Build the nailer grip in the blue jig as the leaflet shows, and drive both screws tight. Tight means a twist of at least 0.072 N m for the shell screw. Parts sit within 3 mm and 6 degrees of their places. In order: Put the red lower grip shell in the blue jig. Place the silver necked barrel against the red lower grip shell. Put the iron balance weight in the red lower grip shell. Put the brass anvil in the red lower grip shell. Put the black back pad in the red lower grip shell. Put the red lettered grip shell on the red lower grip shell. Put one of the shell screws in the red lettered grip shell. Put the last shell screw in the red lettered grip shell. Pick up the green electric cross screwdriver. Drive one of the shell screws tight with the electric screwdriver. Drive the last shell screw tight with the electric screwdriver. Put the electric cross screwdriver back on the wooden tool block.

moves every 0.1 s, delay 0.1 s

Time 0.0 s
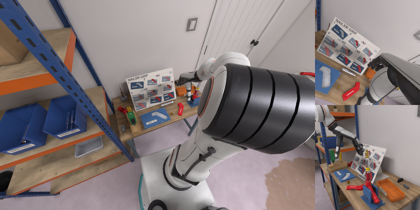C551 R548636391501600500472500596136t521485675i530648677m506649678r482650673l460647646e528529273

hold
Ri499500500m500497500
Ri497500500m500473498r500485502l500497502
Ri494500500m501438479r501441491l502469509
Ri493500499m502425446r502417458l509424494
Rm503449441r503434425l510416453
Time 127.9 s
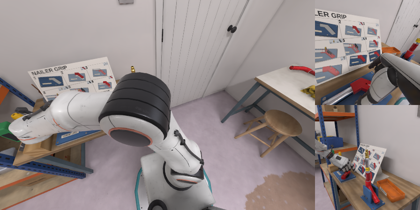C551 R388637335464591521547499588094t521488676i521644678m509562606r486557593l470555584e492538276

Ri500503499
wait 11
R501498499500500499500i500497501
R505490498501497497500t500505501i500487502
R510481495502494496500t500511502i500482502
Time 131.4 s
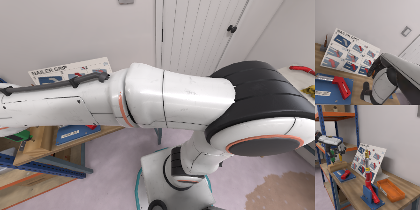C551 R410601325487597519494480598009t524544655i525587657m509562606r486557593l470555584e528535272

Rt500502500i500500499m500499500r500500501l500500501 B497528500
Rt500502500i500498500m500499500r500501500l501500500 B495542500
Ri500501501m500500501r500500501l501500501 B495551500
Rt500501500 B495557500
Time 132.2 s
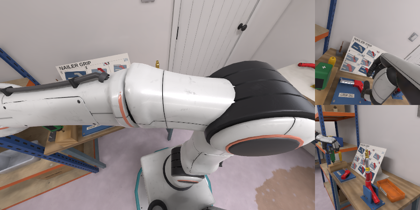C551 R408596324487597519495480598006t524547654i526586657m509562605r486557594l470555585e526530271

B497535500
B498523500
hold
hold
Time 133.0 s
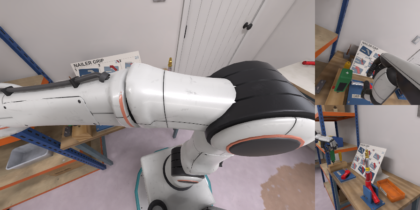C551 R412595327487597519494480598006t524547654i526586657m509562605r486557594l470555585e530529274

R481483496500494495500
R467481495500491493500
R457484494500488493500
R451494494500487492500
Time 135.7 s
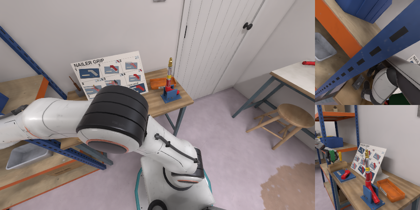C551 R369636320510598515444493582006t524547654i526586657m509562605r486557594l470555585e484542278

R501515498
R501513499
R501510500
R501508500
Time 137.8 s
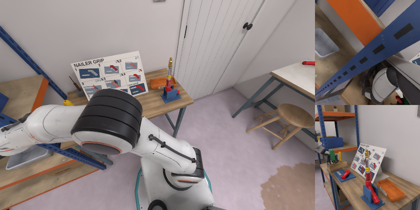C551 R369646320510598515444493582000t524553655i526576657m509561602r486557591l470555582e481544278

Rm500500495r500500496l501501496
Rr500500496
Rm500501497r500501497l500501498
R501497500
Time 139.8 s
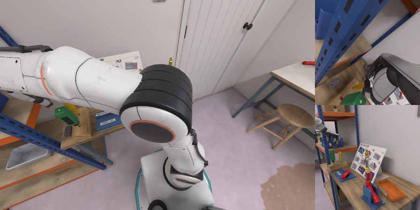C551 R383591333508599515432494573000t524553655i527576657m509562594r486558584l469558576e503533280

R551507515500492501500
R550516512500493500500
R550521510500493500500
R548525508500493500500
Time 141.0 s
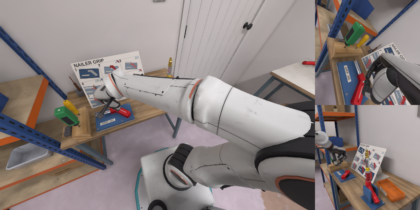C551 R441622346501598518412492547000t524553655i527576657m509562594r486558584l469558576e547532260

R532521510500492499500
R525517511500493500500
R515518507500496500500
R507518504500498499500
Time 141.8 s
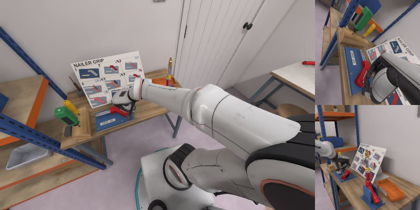C551 R454635350500598518407493537000t525553655i527576657m509562594r486559584l469558576e544532256

hold
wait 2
R500501498
R499502498
R499502499
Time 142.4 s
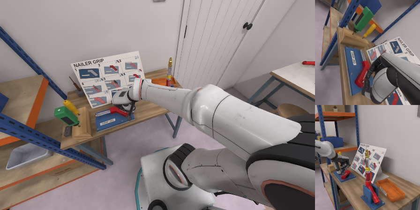C551 R454635350500598518407493537000t525553655i527576657m509562594r486559584l469558576e544532256

R500501501
R500501501
R500501502
R500502502
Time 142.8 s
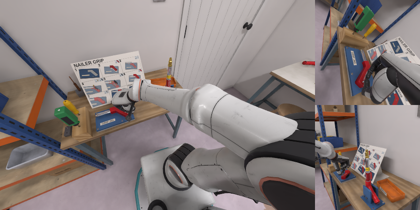C551 R453636350500598518407493537000t525553655i527576657m509562594r486559584l469558576e544532256

R500502502t500503499i500496498
hold
R500501500
hold
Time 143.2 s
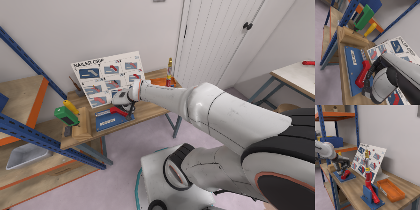C551 R453637351500598518407493537000t525553655i526576657m509562594r486559584l469558576e543531257

hold
hold
R501501500
R502502500
R502503499
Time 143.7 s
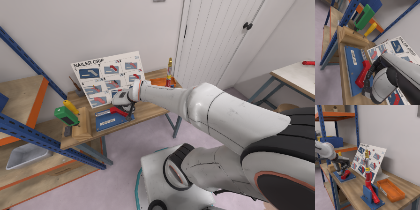C551 R453637351500598518407493537000t525553655i526576657m509562594r486559584l469558576e543531258

R502503499
R501504500
R501504500
R501503500
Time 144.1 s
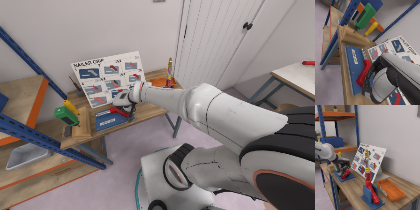C551 R454639350500598518407493537000t525553655i526576657m509562594r486559584l469558576e542531258

R501502500
hold
hold
hold
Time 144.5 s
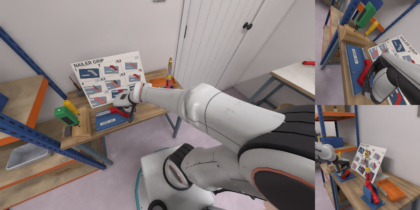C551 R454640350500598518407493537000t525553655i526576657m509562594r486559584l469558576e542531258

Rt500502499i500498499
Rt501500500i500499500
Rt500499500i500501500
Rt500498500i500502500
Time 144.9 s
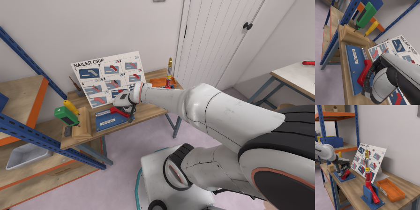C551 R454640350500598518407493537000t525553655i526576657m509562594r486559584l469558576e542531258

R500500500t500497500i500504500m500500501r500500501
Rt500495500i499506500m500500502l500500501
Rt500493500i499510500m500500503r500498504l500499502
Rt500496499m499501505r500498507l500499502
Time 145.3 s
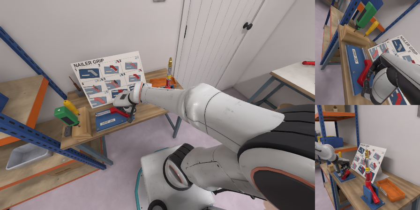C551 R454640350500598518407493537003t525548655i526581657m510562596r486559585l469558577e542531258

Rm499502505r500499507l500500502
Rm500500503r500500503l500500502
Rm500500503r500500502l501500502
Rm500500503r500500502l501500502
Rm500500503l500500502
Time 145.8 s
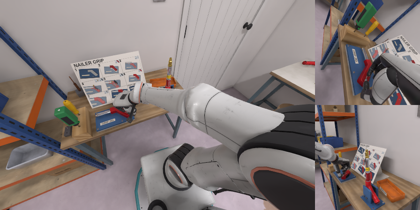C551 R454640350500598518407493537009t525545654i525588657m509563602r486557593l469557581e542531258

Rl500500502
Rm500499502l500500502
Rl501499502
hold
R499493500
R497482499500501500500
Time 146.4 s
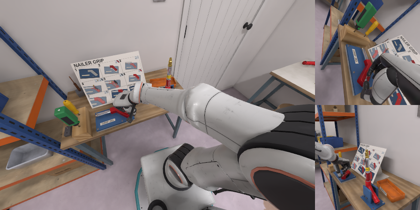C551 R454640350500598518407493537009t525545654i525588657m509562605r486557594l470556584e542531258

R490475497500503500500t499501500
R481476494499506500500
R474478492499507500500
R470475491500507500500
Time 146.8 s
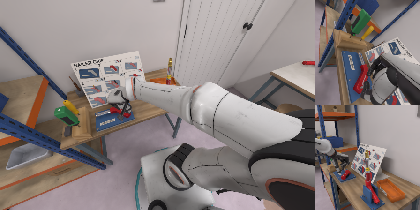C551 R447630348501598517410493543008t524546654i525588657m509562605r486557594l470556584e545532257

R468471490500507501500
R465468489500507501500
R463465489499507501500
R460463488499507501500
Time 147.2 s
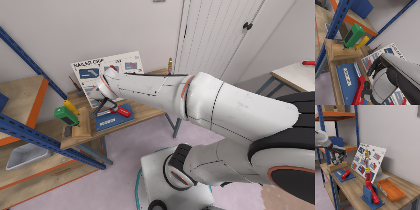C551 R433618344502599517415493552008t524546654i525588657m509562605r486557594l470556584e546531263

R461464488500507501500
R459464487500506501500
R458465487500506500500
R457467487500506500500
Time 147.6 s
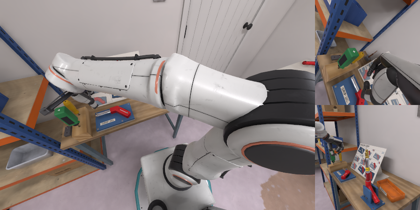C551 R415602338503599516421493560008t524546654i525588657m509562605r486557594l470556584e538529270

R455469487499507501500
R455474487499507501500
R452481487500507501500
R449492488500508500500
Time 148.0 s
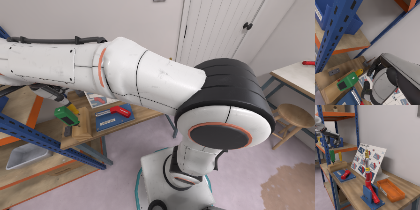C551 R395590332505599515428493569008t524546654i525588657m509562605r486557594l470556584e522529276

R450507489500508500500
R455523491500508501500
R463537494500507501500
R473546497500506501500
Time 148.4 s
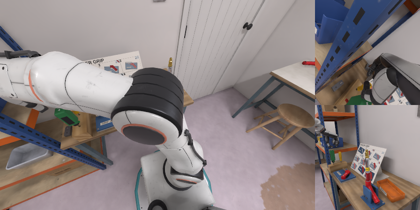C551 R375595328507599514438494578008t524546654i525588657m509562605r486557594l470556584e500535279

R481552499500505501500
R488552500500504501500
R493551500
R497546500501501501500
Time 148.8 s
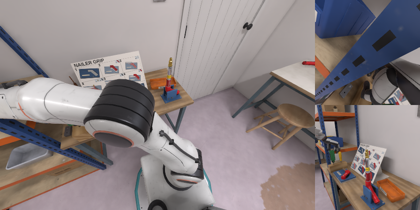C551 R367617327508599513444494582008t524546654i525588657m509562605r486557594l470556584e487540280

R500537500
R502529500
R502522501
R502516501
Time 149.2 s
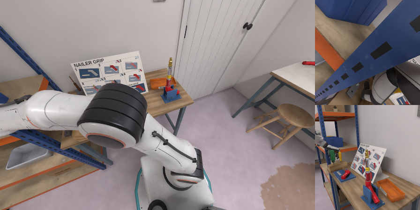C551 R366632327508599514444493583008t524546654i525588657m509562605r486557594l470556584e483543280

R501507500
hold
hold
hold
hold
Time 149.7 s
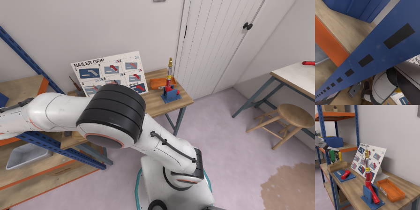C551 R366635327508599514444493583008t524546654i525588657m509562605r486557594l470556584e482543280

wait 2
R503507500
R504515500
R503518500
R501515500
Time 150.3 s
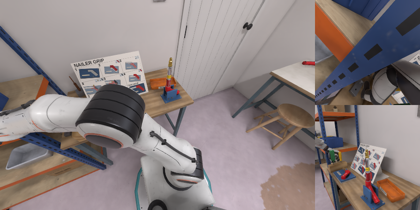C551 R367639327508599514444493583008t524546654i525588657m509562605r486557594l470556584e482544280

R501512500
R501510500
R501508500
R501506500
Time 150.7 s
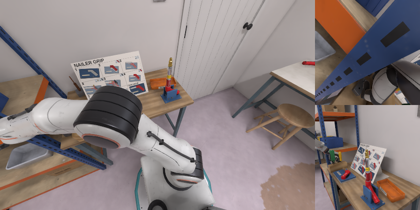C551 R367645327508599514444493582008t524546654i525588657m509562605r486557594l470556584e480545281

R501503499
hold
R501499500
hold
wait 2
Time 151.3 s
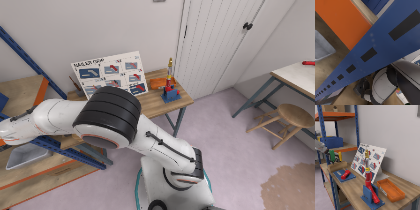C551 R367646327508599514444493583008t524546654i525588657m509562605r486557594l470556584e480545281

Rt500504500i500494499
hold
Ri500494500
Rt500503500i500495500
Ri500495500
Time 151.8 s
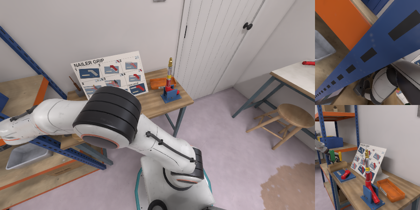C551 R367646327508599514444493583001t524550654i526582657m509562605r486557594l470556584e480545281

Rt501503500i501494499
Rt501504500i501495500
Rt500504500i500496500
Rt500499500i500499500
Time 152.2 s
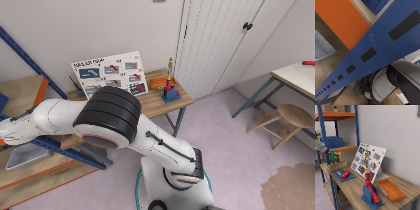C551 R367646327508599514444493583000t525553655i526577657m509562605r486557594l470556584e480545281

Rt500501499i500497498m500500499r500500498l500500499
Rm500500495r500500496l500500496
Rt500503498i500496498r500500496l501501496
Rm500500495r500500496l501501496
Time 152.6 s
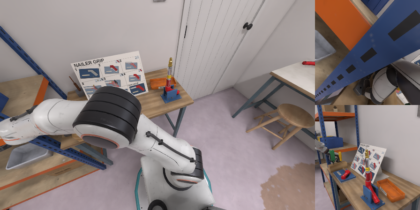C551 R367646327508599514444493583000t524553655i526576657m509562602r486557591l469556581e480545281

Ri501497499m500500496r500500496l501501497
Rm500500496r500501496l500501497
Rm500500496
Rr499501498
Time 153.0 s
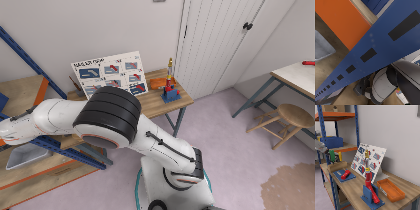C551 R367646327508599514444493583000t524553654i527576657m509562596r486557586l470558577e480545281

R501497499r499502498l500500499
R501493499
R501488500
R501484500
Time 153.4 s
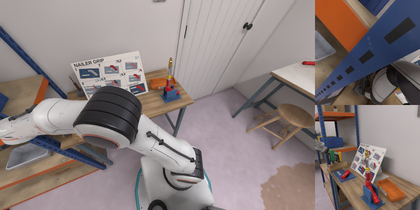C551 R367645327508599514444493582000t524553654i527576657m509562594r486559584l469558576e480545281

R501477500
R501470500
R501461500
R501452501
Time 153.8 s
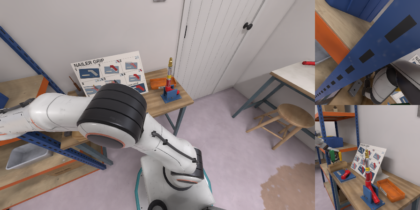C551 R367634327507599514444493582000t524553654i527576657m509562594r486559584l469558576e483543280

R504447502
R508447503499500500500
R512447506499499500500
R517449508500499500500
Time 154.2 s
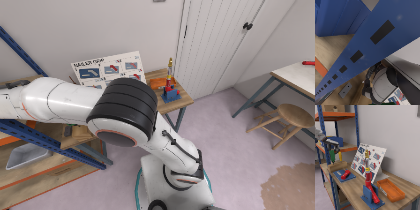C551 R369612328507599513444493582000t524553654i527576657m509562594r486559584l469558576e489540280

R523452511500498500500
R529456514500497500500
R536467516500495500500
R543482518500492500500t501503500i500497498
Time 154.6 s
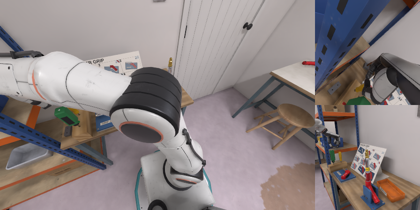C551 R379592333506599514440492580000t524553654i527576657m509562594r486559584l469558576e499535280

R546500519500490500500
R547515520500490500500
R544526517500490500500
R541532516500490500500
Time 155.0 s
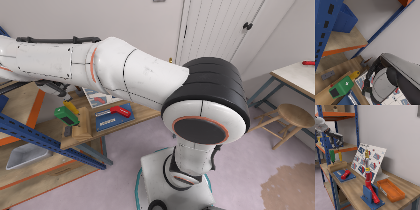C551 R398594342504599515429492570000t525553655i526576657m509562594r486559584l469558576e518530278

R539535515500490500500
R537537514500490500500
R535536514500490500500
R535537514500491499500
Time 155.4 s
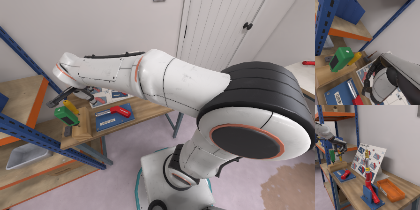C551 R414610348501599515419492558000t525553655i526576657m509562594r486559584l469558576e531529274

R535534514500491499500
R533530513500491500500
R532526513500491500500
R530521512500492500500
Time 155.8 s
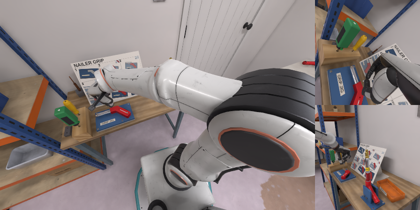C551 R428624354500599516411492546000t525553655i526576657m509562594r486559584l469558576e534529270

R528517512500492500500
R520516508
R510518504500498499500
R504513501
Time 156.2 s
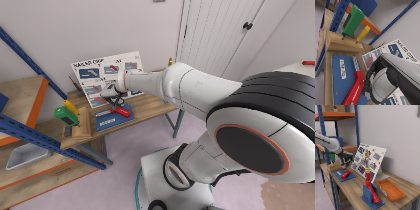C551 R438633358498599516408492538000t525553655i526576657m509562594r486559584l469558576e534529269

hold
hold
hold
hold
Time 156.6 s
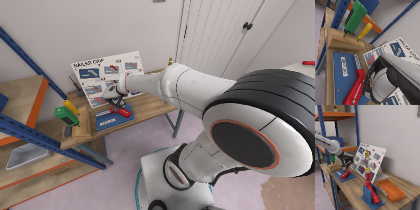C551 R438635359499599516407493537000t525553655i526576657m509562594r486559584l469558576e533529271

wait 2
R502501498
R503502497
R503502498
R501501500
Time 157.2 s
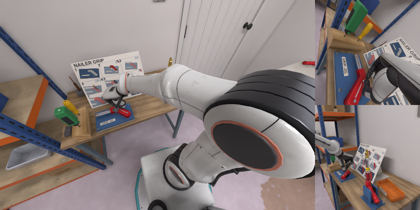C551 R439636358499599516408493537000t525553655i526576657m509562594r486559584l469558576e533529270

R500501501
R500502501
R500502502
hold
